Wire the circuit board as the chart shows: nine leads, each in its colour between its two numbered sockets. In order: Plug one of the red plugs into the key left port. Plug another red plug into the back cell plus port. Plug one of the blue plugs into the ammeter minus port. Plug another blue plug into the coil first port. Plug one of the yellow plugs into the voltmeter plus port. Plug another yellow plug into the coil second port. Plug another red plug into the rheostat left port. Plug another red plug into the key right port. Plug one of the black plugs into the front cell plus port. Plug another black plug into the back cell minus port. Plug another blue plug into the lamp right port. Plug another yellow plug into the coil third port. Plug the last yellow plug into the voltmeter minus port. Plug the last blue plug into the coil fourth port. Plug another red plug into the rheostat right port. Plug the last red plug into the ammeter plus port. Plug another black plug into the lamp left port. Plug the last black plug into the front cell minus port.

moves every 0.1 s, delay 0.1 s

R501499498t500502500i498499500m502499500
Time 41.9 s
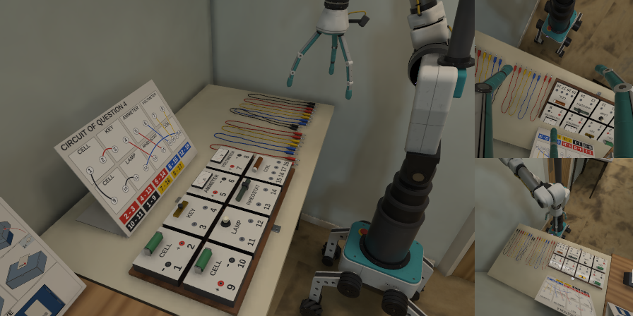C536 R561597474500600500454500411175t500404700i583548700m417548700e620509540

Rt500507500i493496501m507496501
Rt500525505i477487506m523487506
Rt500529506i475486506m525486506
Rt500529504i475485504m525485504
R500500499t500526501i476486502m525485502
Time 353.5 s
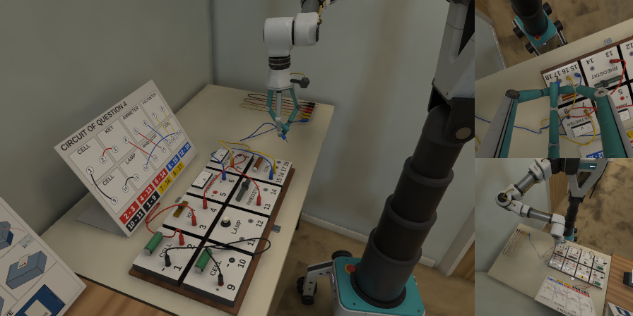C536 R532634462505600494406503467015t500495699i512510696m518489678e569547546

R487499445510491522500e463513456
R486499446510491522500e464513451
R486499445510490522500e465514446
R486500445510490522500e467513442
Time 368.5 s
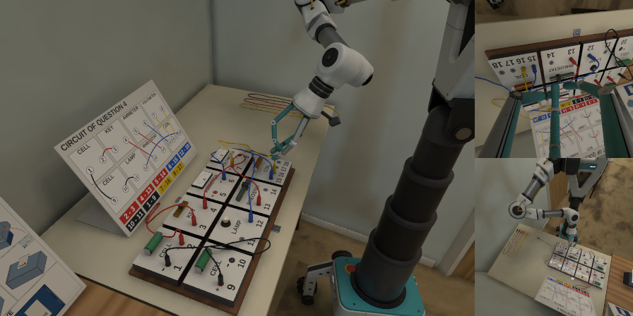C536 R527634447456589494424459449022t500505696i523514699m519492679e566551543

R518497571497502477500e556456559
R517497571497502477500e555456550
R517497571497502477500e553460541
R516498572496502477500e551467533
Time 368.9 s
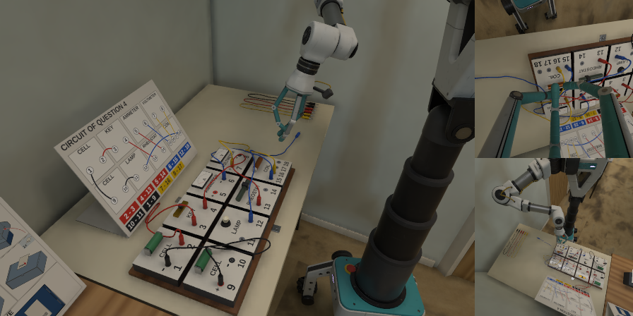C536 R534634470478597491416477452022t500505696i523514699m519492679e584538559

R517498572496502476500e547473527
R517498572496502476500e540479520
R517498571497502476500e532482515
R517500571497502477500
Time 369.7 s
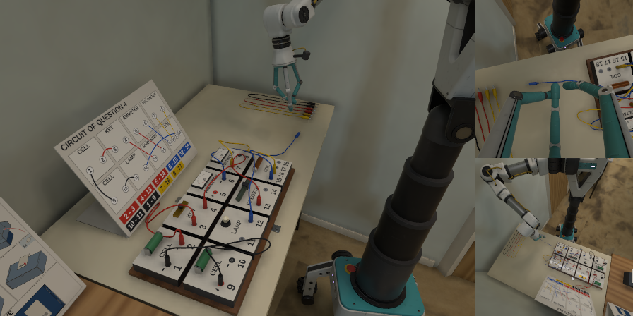C536 R548635516527595482412517456022t500505696i523514699m519492679e602529569

R518519569497501479500
R517525567498501480500
R517532565498501481500
R516538562498501483500
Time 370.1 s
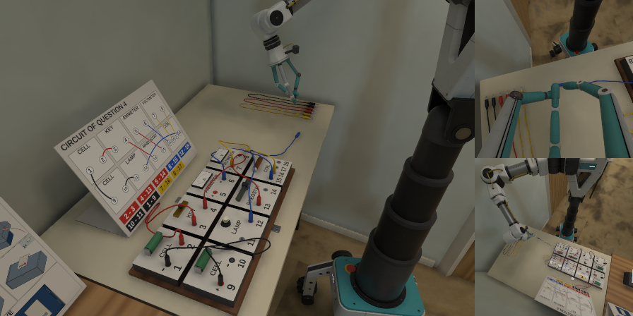C536 R555641538547585477417535456022t500505696i523514699m519492679e597532567

R515542558498501484500
R515545554499501486500
R515544546500501489500e461542469
R514541537500500493500
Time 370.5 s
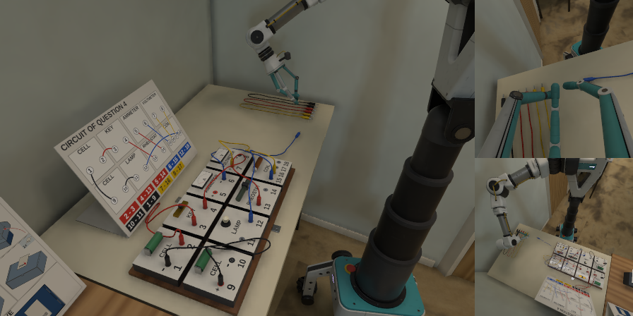C536 R560654557562574474424548456022t500505696i523514699m519492679e585543559

R513535525
R512528514501499499500
R509518506
hold
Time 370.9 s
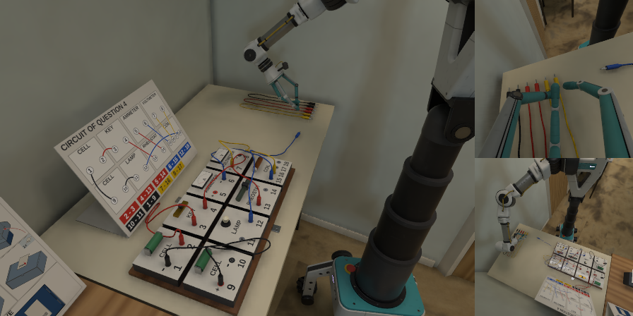C536 R564666565565571473426551456022t500505696i523514699m519492679e580552553

hold
hold
R502499498
hold
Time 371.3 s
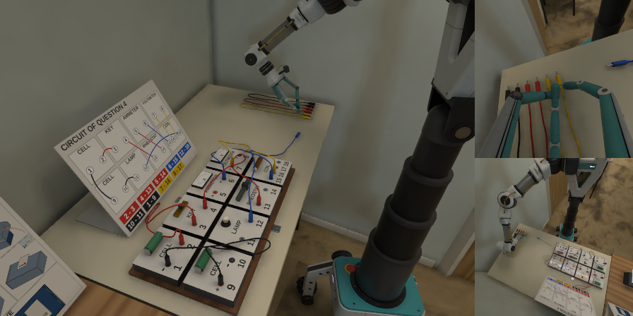C536 R565667565565571474426551456022t500505696i523514699m519492679e580553553

Rt500497501
Rt500495502
Rt500495502
Rt500497501
hold
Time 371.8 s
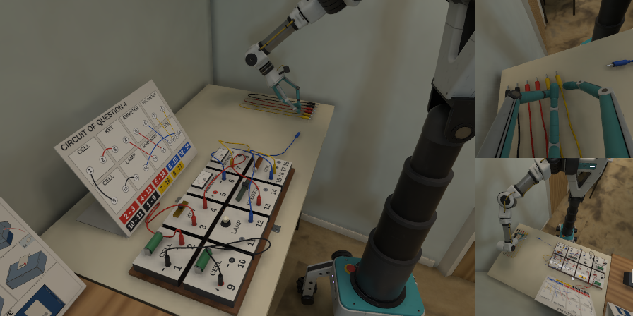C536 R565668565565571474426551456020t500499698i523514699m518490679e580553553

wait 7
R501497498
hold
hold
hold
hold
R507503497500504499500
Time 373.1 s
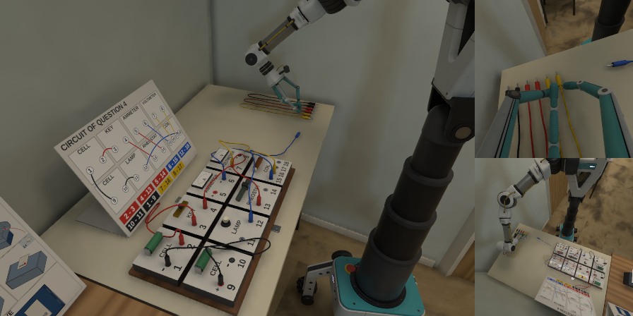C536 R565667565565571474426551456020t500499698i523514699m518490679e580553553

R512508494500508499500
R516514493500510498500
R517515492500510499500
R514513493500508499500
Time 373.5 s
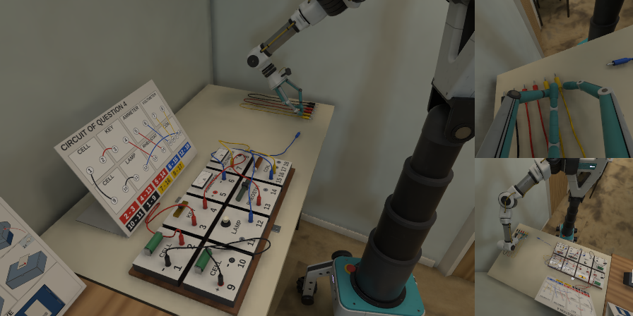C536 R568671563564570468423552462020t500499698i523514699m518490679e582556553

R511510494
R507506496
hold
hold
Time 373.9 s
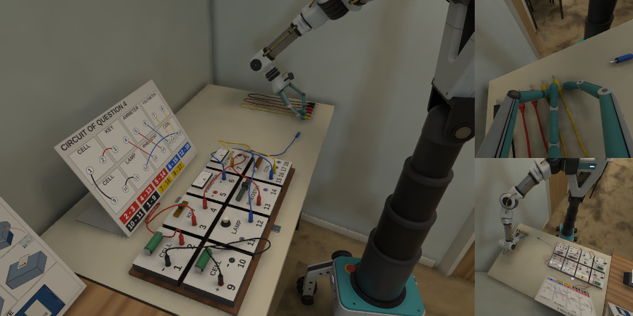C536 R571674562563570465422553466020t500499698i523514699m518490679e583558553

hold
Ri489494499
Ri485491495
Ri485491495
Rt500501499i485491495
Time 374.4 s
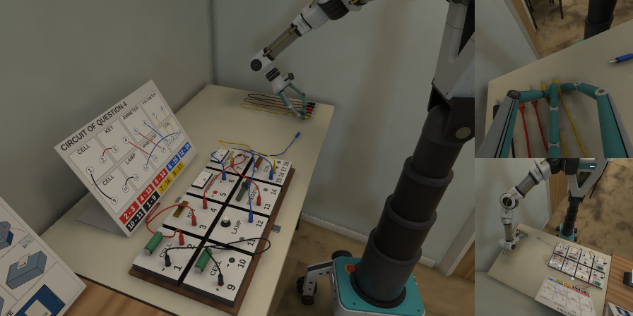C536 R571674562563570465422553466016t500497698i517509698m518490679e583558553

Rt500503498i485492494
Rt500506497
Rt500509496
Rt500512496
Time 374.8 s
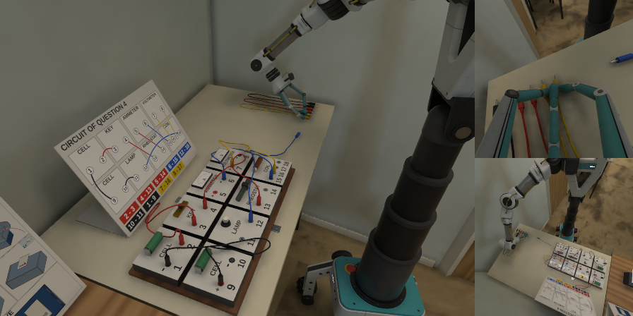C536 R571674562563570465422553466015t500496698i514509697m518490679e583558553

Rt500513496
R501498498
hold
hold
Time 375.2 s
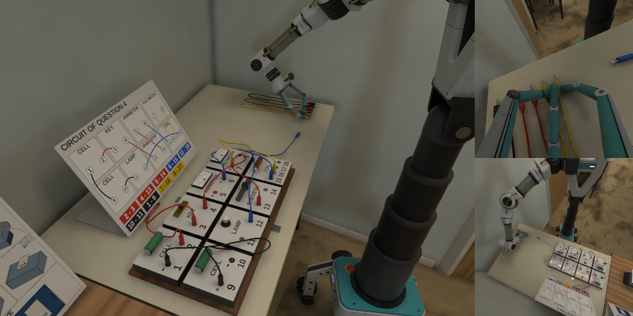C536 R571674562563570465422553466014t500499698i515510697m518490679e583558553

R500489496
R499479492
R495466483e509473516
R492457472e509466517
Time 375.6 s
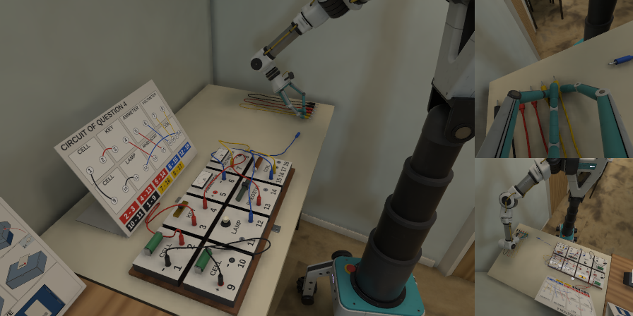C536 R571671561563570466422553466014t500501697i516511697m518490679e585553556

R486452460
R483450452
R482450447
R481452444
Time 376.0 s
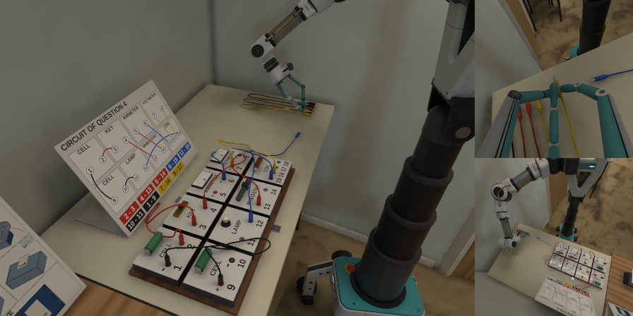C536 R566657549562571466422552466014t500501697i516511697m518490679e589541561

R480454442e495480501
R478458440e487483496
R477463438
R477469437500499501500
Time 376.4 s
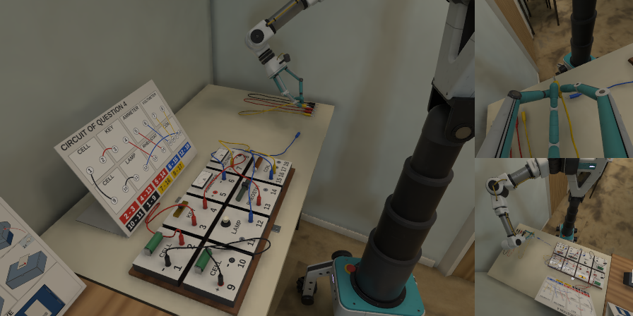C536 R559643532562571466422552466014t500501697i516511697m518490679e587535561

R480475441499497506500
R484481448499494512500
R488485456499491518500
R490488462499489521500
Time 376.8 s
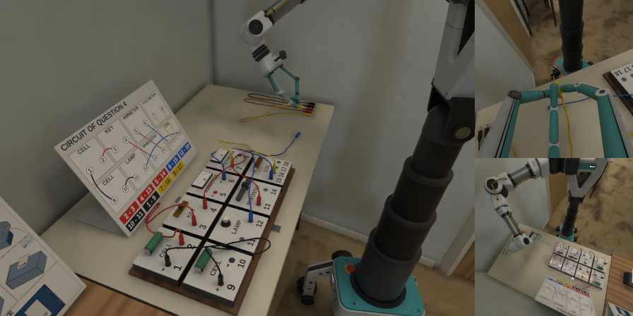C536 R552636514558575469420547462014t500501697i516511697m518490679e584532561

R492491466499489522500e513490508
R493492469499489523500e514490508
R494494471499489523500
R495495472499488523500
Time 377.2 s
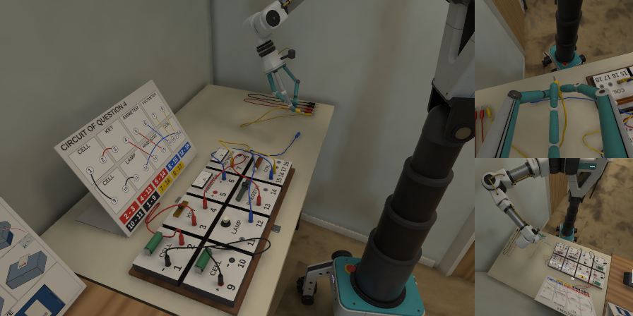C536 R547634504542587475417527452014t500501697i516511697m518490679e588529563

R496496473499488523500
R495497474499488523500
R495497474499489523500
R496498474498489523500
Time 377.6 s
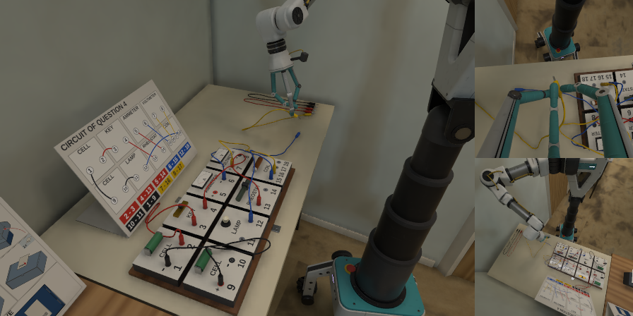C536 R544634496523595479420506441014t500501697i516511697m518490679e593529565

R496498475498489523500
R497498475499488523500
R497499476499488523500
R496499475499488523500
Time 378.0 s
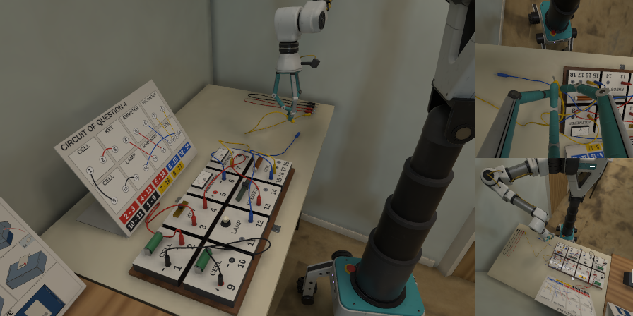C536 R541634489501598480429486431014t500501697i516511697m518490679e598531567

R496500475499488523500
R496501475499488523500
R496502475499488523500
R496503475499489523500
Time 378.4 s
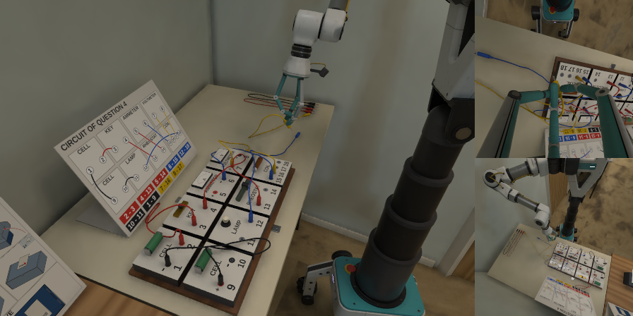C536 R538634481480595478444470423014t500501697i516511697m518490679e602536568

R495504474499488523500
R495505474499488523500e510519500
R494507473499488523500
R494511473498488523500
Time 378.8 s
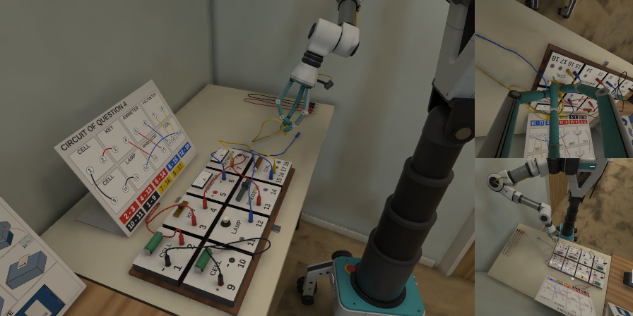C536 R534635473460588474463459417014t500501697i516511697m518490679e603542567

R495518476498488524500
R497527480498489523500
R500534485499491518500
R501538489499493512500
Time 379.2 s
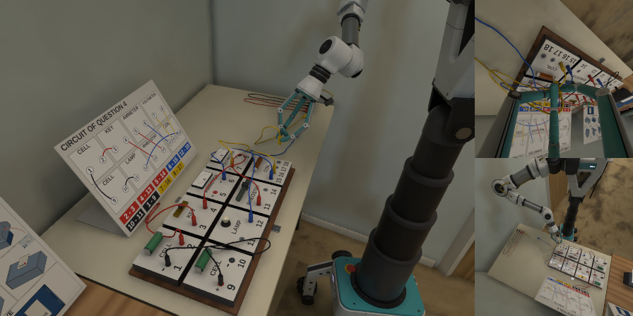C536 R531641466444576467485451414014t500501697i516511697m518490679e605553565

R501535493
R500529496e499514494
R500518498e499507497
hold
